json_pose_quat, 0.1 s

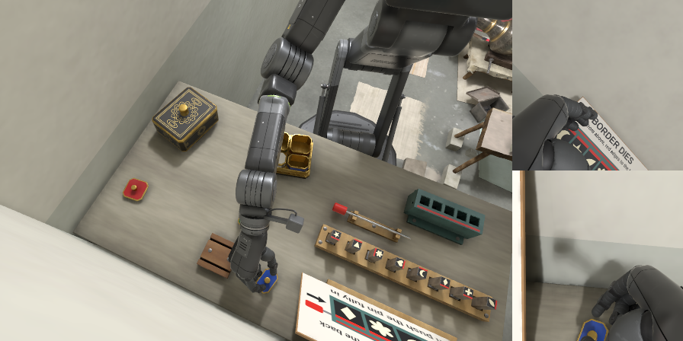R 669 -318 852, 26 46 -85, 87 -50 0, 13, tips 15 27 124, 15 66 125, 6 44 74, -10 40 66, -21 40 59. L 504 244 1104, 27 -96 1, -96 -27 -4, 96, tips 15 12 123, 21 -106 124, 4 -106 125, -13 -107 122, -28 -104 102. Base. Camera 735 -352 1580, -40 -3 -91, -14 99 3
{"right": {"position": [0.669, -0.318, 0.852], "rotation": [0.138, -0.832, -0.483, -0.236], "gripper": 0.013, "thumb": [0.015, 0.027, 0.124], "index": [0.015, 0.066, 0.125], "middle": [0.006, 0.044, 0.074], "ring": [-0.010, 0.040, 0.066], "little": [-0.021, 0.040, 0.059]}, "left": {"position": [0.504, 0.244, 1.104], "rotation": [0.418, 0.551, -0.435, 0.576], "gripper": 0.096, "thumb": [0.015, 0.012, 0.123], "index": [0.021, -0.106, 0.124], "middle": [0.004, -0.106, 0.125], "ring": [-0.013, -0.107, 0.122], "little": [-0.028, -0.104, 0.102]}, "base": [0.000, 0.000, 0.000]}

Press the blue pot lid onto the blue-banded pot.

{"right": {"position": [0.668, -0.319, 0.852], "index": [0.015, 0.067, 0.125], "middle": [0.006, 0.043, 0.074]}, "left": {"rotation": [0.418, 0.550, -0.436, 0.577]}}
